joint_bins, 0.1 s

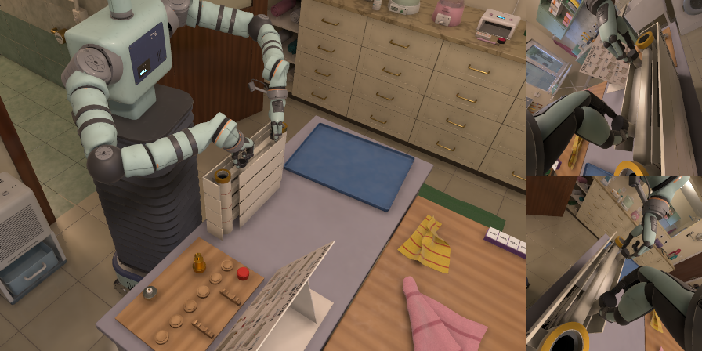R joints 54 59 -52 106 105 -68 3, 453 -150 1099, -1 -2 -100, 39 92 -2, 12, tips 13 21 104, 14 56 105, 5 36 58. L joints 69 39 -65 93 91 -64 23, 496 14 1099, 1 1 -100, -50 87 1, 11, tips 13 -24 104, 12 -58 105, 5 -37 58. Torso joints 408. Base. Camera 821 -1034 1968, -23 68 -69, 93 36 4

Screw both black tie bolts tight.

130 129 123 142 93 117 199 0 128 128 128 128 128 128 128 128 127 128 119 135 106 163 106 74 0 128 128 128 128 128 128 128 128 127 128 128 128 128
